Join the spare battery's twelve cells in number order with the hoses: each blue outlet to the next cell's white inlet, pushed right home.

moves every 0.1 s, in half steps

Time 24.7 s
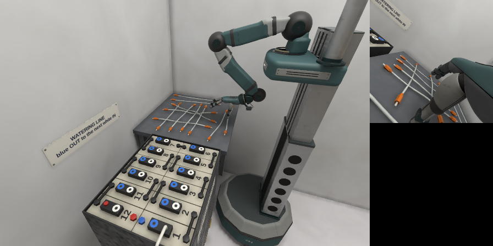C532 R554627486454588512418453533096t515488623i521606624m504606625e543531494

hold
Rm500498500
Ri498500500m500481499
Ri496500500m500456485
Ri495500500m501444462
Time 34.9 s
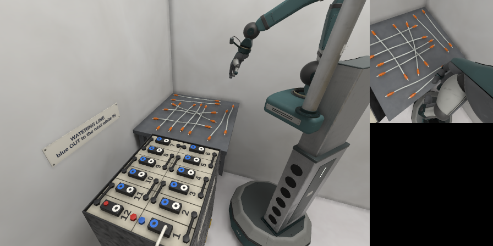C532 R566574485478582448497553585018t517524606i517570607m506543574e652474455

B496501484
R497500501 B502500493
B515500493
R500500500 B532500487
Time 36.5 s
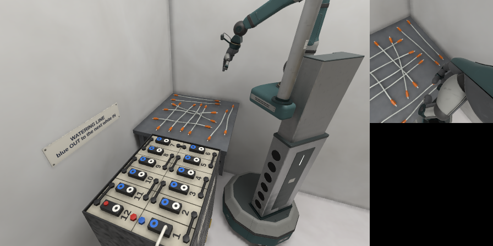C532 R561574519473582450505553585018t517524606i517570607m506543574e644474480

hold
hold
R486512513501500503500t500502500i500498500
R471528528504500505500t501505499i501495499m500500498
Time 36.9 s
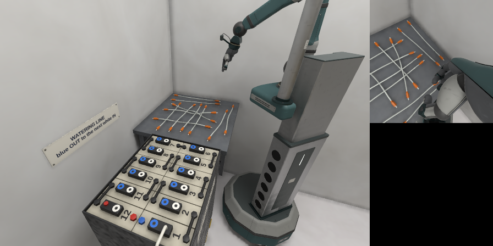C532 R559576520472583451504552585017t517525606i517569607m506543574e643474480

R453544545507500508500t500502499i500498499m500500499
R443554555509500512500t500499500i500500501m500500501
R438558560510500515500i500502501m500500501
R436558563512500516500
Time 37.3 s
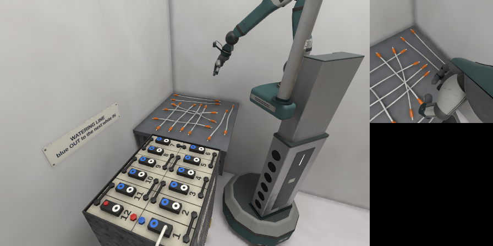C532 R547587531466583456500547588016t517525606i517569608m506543574e629476489

R435558565512500516500
R435558565512498516500
R435558565513498514500
R437558566515498515500
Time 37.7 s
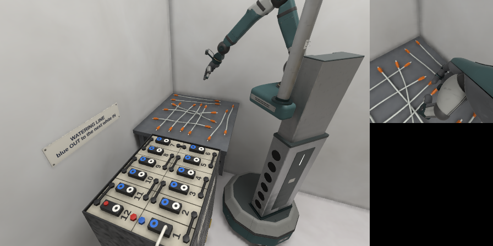C532 R533599544459583462495540592016t517525606i517569608m506543574e614483500

R437558566515498515500
R435558565515498515500
R435556565513500514500
R435558565513500514500
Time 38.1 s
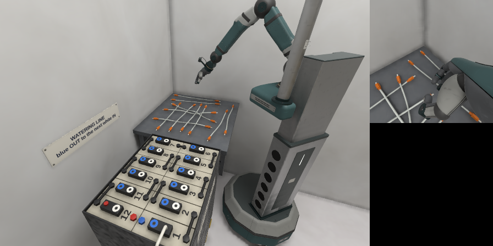C532 R519611557452582469490531595016t517525606i517569608m506543574e600494511

R435558565515498515500
R435558565515498515500
R437558566515498515500
R437560566516498513500
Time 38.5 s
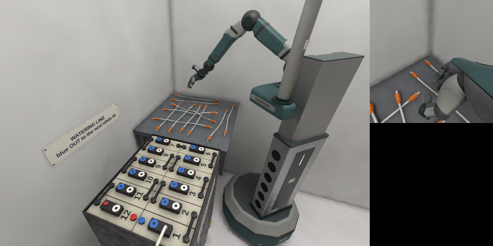C532 R506623570445580475486520597016t517525606i517569608m506543574e589508520

R438562564516498513500
R436562563516498513500
R439564562516498513500
R443566560516498513500
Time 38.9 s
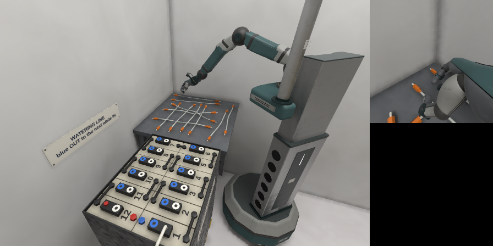C532 R492636583439577482483509598016t517525606i517569608m506543574e581528527

R452564551514498512500
R462556541510500510500
R476542528507500508500
R489532517506500506500
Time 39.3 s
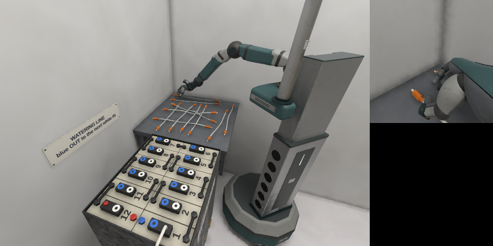C532 R485646590435575487481501598016t517525606i517569608m506543574e577546531

R495516509
R500506504
hold
hold
hold
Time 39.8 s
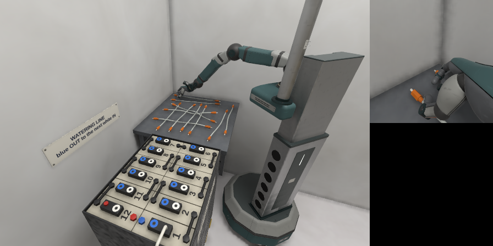C532 R485648591434574487481500598016t517525606i517569608m506543574e577550531

hold
R484504496502494496500t500499501i500501500
R468510492503490490500
R456520490502486488500t500499500
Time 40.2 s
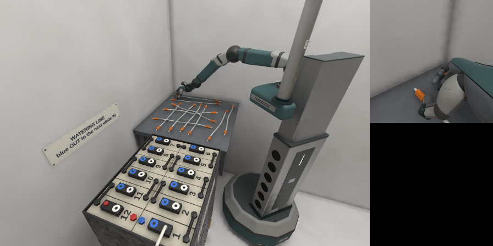C532 R481649590438577485477500597018t517524607i517570608m506543574e576552530

R456526490502488488500
R470530493502490492500
R486530497503494495500
R496524498501498498500
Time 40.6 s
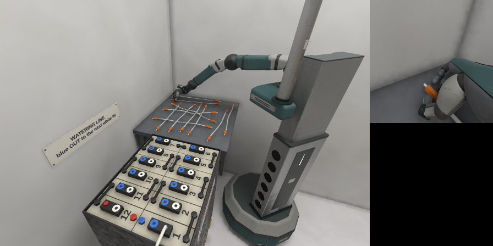C532 R475656588444581483471500596018t517524606i517570608m506543574e575564529

R498516499
R500508500
hold
hold
Rt500505500i500495500
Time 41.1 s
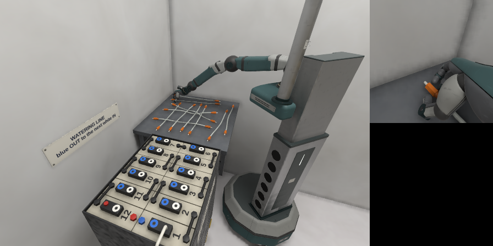C532 R475657588444581483471500596018t517524606i517570608m506543574e575566529

hold
Ri500495500
Ri500495500
Ri500495500
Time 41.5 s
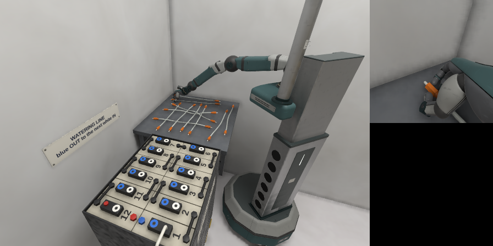C532 R475657588444581483471500596010t517529606i518564608m506543574e575566529

Rt500497500i501495500
Rt500498500i500499500
Rt501509496i502492495m500500498
Rt502520491i504483489m500500497
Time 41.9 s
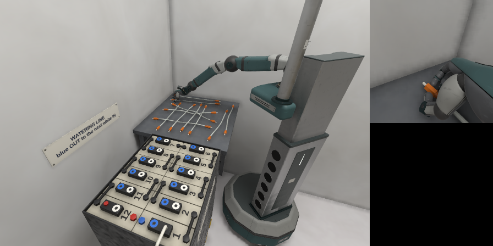C532 R475657588444581483471500596006t518530605i519559606m506543573e575566529

Rt503527486i505477484m500500497
R500496500t502520490i504483490m500500497
R500492500t502518492i503486493m500500497
R500486500m500500497
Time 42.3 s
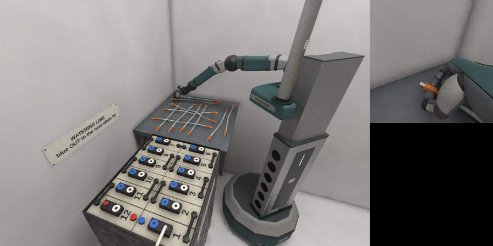C532 R475656589444581483471500596002t517534605i519557607m506544569e575566529

R501482498i503485491m500500497
R501484498t502512493i503487492m500500497
Rt502509495i502490494m500500497
Rm500500497
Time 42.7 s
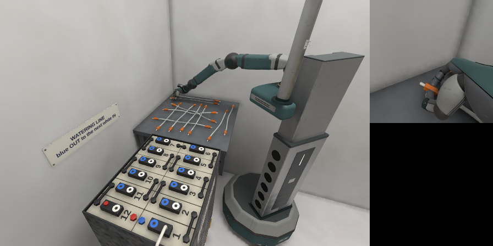C532 R475654588444581483471500596002t517534606i518558607m506544565e575562529

Rm500500497
hold
R500496500504498500500
R500488500511492501500
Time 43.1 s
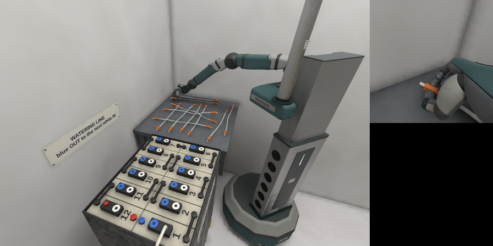C532 R475653588444581484470498595002t518534606i518558607m506544563e575562529

R500478500518488501500
R500468500525484500500
R500462500532480499500
R501462498534480500500
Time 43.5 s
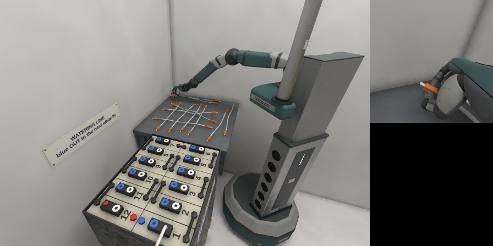C532 R476647589445583493459480589002t518534606i518558607m506544563e575556529

R502464496534482500500
R502464496535482498500
R504464497535484498500
R505466498535484498500
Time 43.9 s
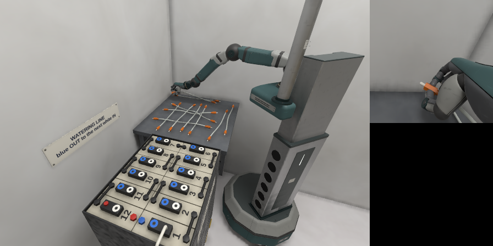C532 R476639589446584508449460576002t518534606i518558607m506544563e575550528

R505466498537486499500
R506468497538486498500
R507468495538488498500
R507470495538490498500
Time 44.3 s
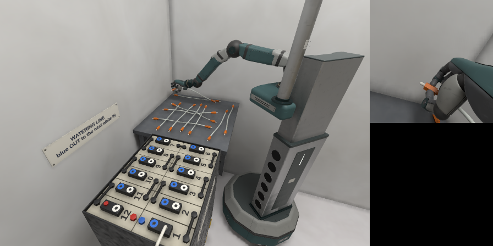C532 R478633589446580525442443558002t518534606i518558607m506544563e576545527

R508470498538490498500
R508470498538492498500
R508470498538492498500
R506470497538494498500
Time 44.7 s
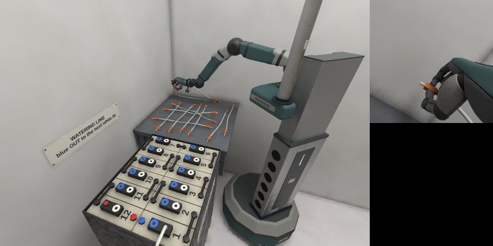C532 R479626590445572543438431537002t518534606i518558607m506544563e576542527

R508470498539494496500
R509472496539496496500
R508472498539496499500
R508472498539498499500
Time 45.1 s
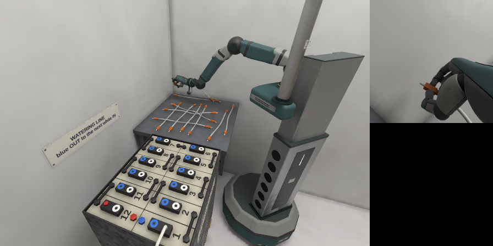C532 R481620590445559560436425515002t518534606i518558607m506544563e576540526

R508470498538500498500
R508470498539500496500
R511466497539502496500
R515460497539504499500
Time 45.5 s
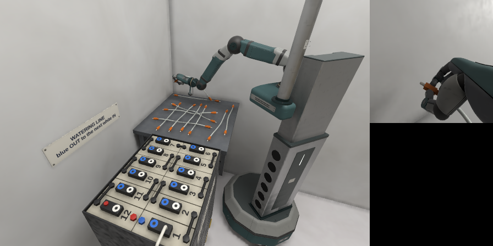C532 R483612590447542574434425494002t518534606i518558607m506544563e576539526

R523444495539504499500
R534428491538506498500
R542410489533508498500t500511494i502489494m500501500
R548404487526508498500t501513492i503486492
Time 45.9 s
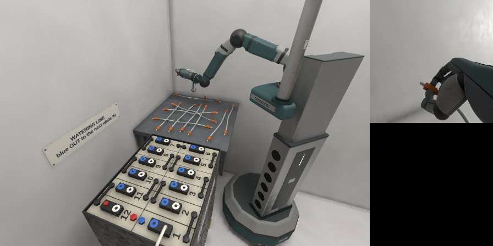C532 R491596588451522584432430479002t518534606i518558607m506544563e578530524

R548404478519506499500t501516491i503484490
R545406463516502500500t502518489i504482488
R534418441513498498500t503520487i505480486
R519436419510492499500t503523485i504478484
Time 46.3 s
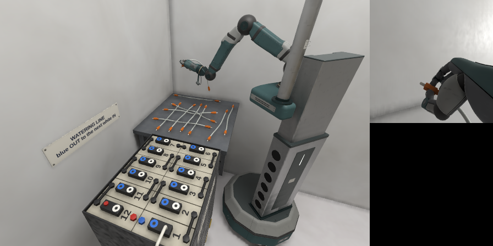C532 R499578579451513586431433472002t518534605i518558607m506545563e584513519

R503458402505488498500i505478484
R489480394502484496500t503522485
R480492389500482496500
R477498387499480497500
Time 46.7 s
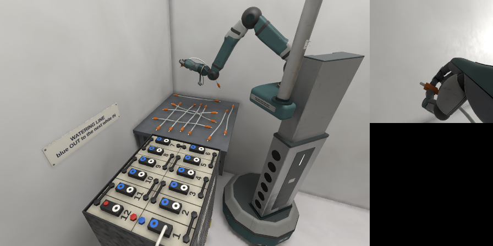C532 R496574557442513581434435463001t517535605i518558607m506545563e586505509

R477500387499480497500
R477500387499480497500
R477500387499480497500
R477502387499480497500
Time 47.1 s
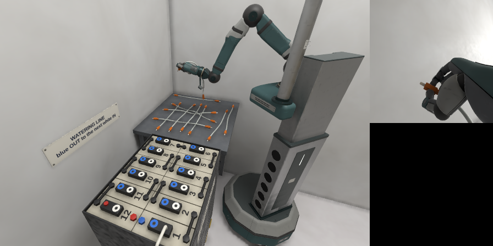C532 R492574537433514573438436456001t517535605i518558607m506545563e584503500

R475500386499480497500
R475500386499478497500
R478498386501478498500
R478498386502480496500
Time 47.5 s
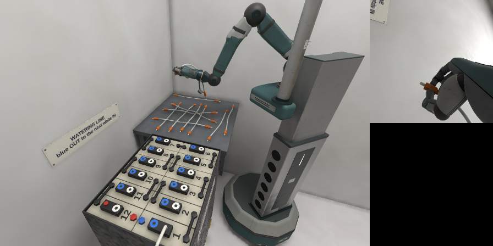C532 R486574511422515561445437446001t517535605i518558607m506545563e583502491

R477500387502480496500
R477500387499480497500
R479500393499480497500
R483500406499482497500
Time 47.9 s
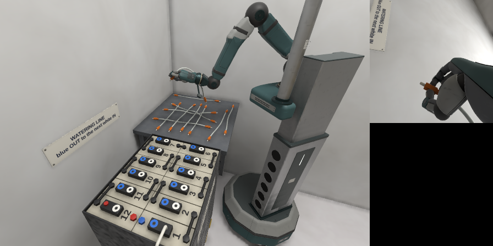C532 R481574489415517550451438439001t517535605i518558607m506545563e582501482

R487500427501486498500
R490500447501490498500
R493498467
hold
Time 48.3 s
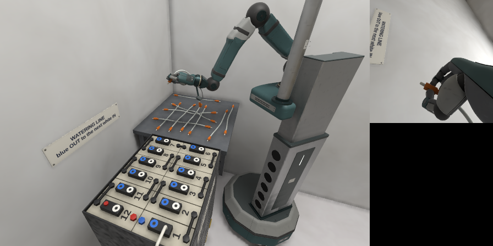C532 R479574479413517545454438436001t517535605i518558607m506545563e582502478

hold
R501500498
hold
hold
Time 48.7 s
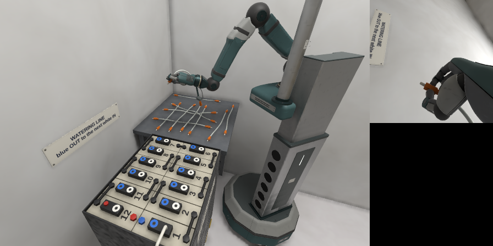C532 R479574479412517545455438436001t517535605i518558607m506545563e582502478

B500500499
B498500494
B496500484
B492500472
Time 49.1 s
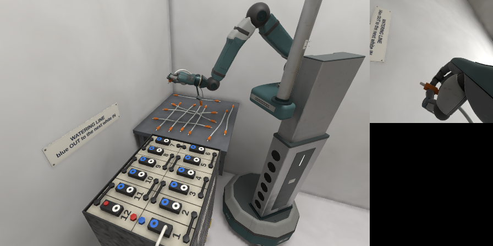C532 R480574483414517548453438437001t517535605i518558607m506545563e582502478

R502500501 B489500461
R501500503 B486501450
R502498501t503518488i504480486m500500499 B484501442
Rt503515491i504483489m500501498 B481501434
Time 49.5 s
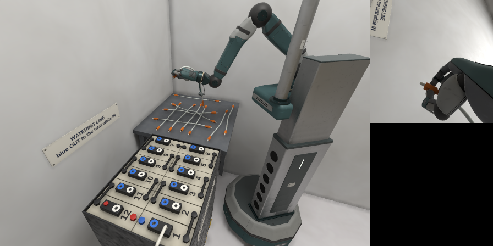C532 R486574503422518560444438445001t518535605i519558607m506545563e586502482

R502500501t502511493i503487492 B479501428
Rt501508495i502490494 B478501422
R502500501 B478502420
Ri502489494m500500501 B478502417
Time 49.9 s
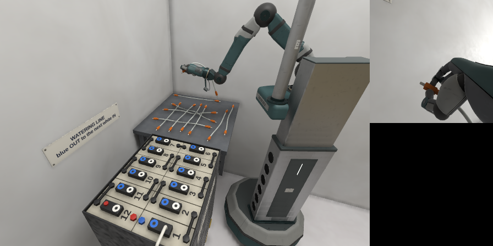C532 R501574530438518576433438459003t518535605i519558607m506546561e593502487

B478502418
B478502421
B479502425
B481501431
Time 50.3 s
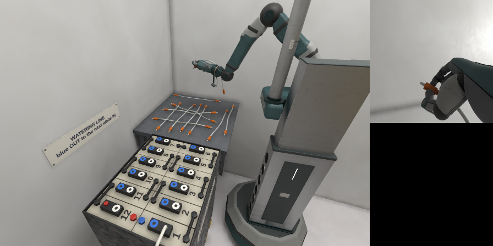C532 R522574553457518588425438475003t518534605i518558607m506546562e602502490

B483501438
R500500500 B485501445
B488501454
B491501466
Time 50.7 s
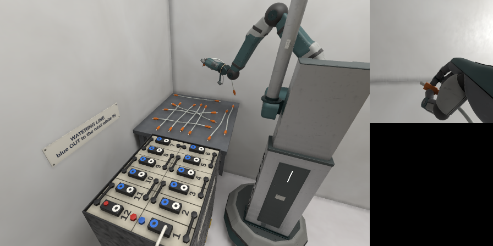C532 R537574564470517594422438487003t518534605i518558607m506546562e608502491

R500500500 B494501478
R498500499
B495500500
B488500510
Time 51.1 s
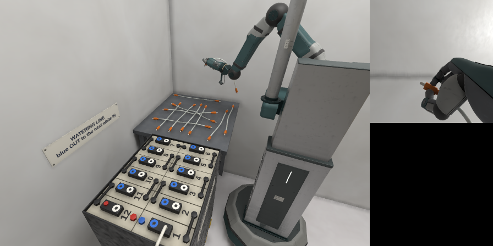C532 R539574565472518594422438488003t518534605i518558607m506546562e609502491

R499498497 B476500520
B465499531
R497498494 B455499541
B448498548
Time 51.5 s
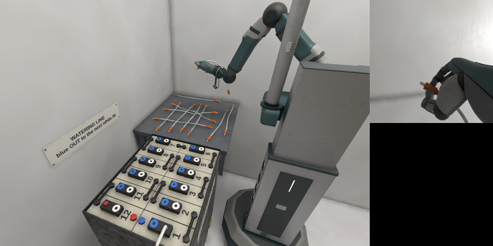C532 R522574542464517592423438482003t518534605i518558607m506546562e600502476

B441497553
B435496559
R498498495 B431496560
R499498497500500500500 B429495562
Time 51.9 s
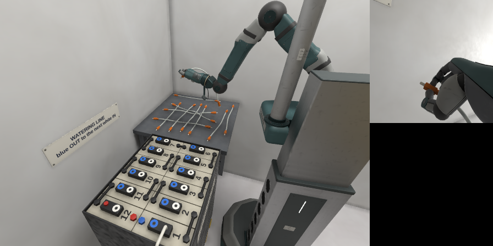C532 R496574496450517585427438470003t518534605i518558607m506546562e584502445

B428495561
B428495560
B431496556
B436496553
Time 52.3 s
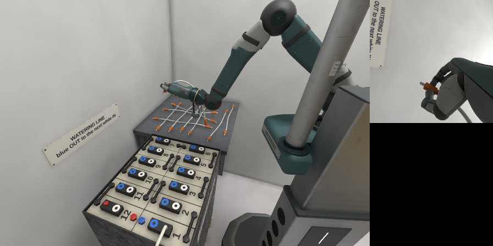C532 R476574442436517575434438458003t518534605i518558607m506546562e571502406

B442496547
R503500504 B449497541
B457498532
B467498525
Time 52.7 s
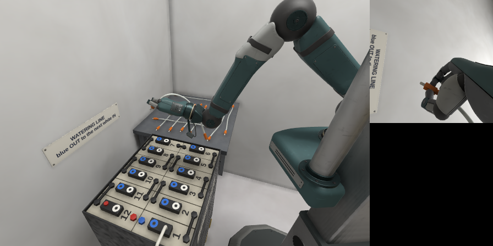C532 R468574404428517567439438450003t518534605i518558607m506546562e567502378

B477498518
R502500505 B489499508
Rt500510495i502488493m500499501
hold
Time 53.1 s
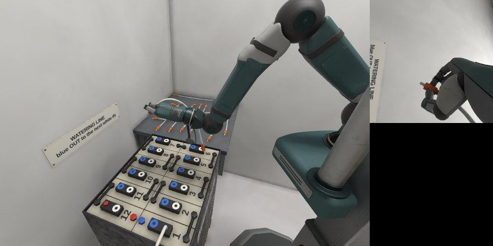C532 R468574398427517566440438450002t518534605i518558607m506545563e567502370

R500500500t500508495i502489493
hold
Ri502489494
hold
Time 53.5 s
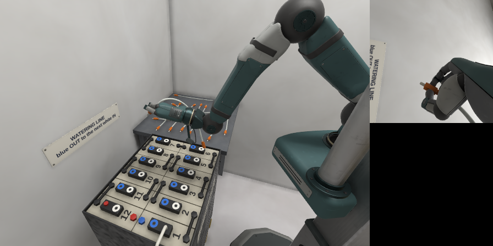C532 R468574397427517566440438449002t518534605i518558607m506545563e566502370

hold
hold
B500500500
Rt501511494i503487492
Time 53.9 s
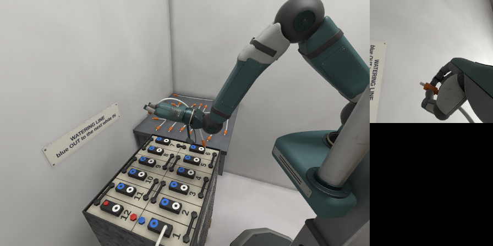C532 R468574397427517566440438449002t518534605i518558607m506545563e566502370

R500500500t501514492i503484490
R493502487500498500500t501516490i504482488
R485504474498494499500m500500499
R473508453499492497500t501512493i503486491m500501499
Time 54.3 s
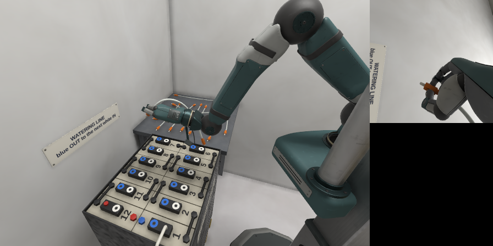C532 R465575393425518564441438448002t518534605i519558607m506545563e566502369

R461510438499488497500t501514492i503485490
R452514421497484496500t502516490i504483488
R447516412497484496500t502519488i504480486
R446516407498482495500t503521486i505479484m500499501
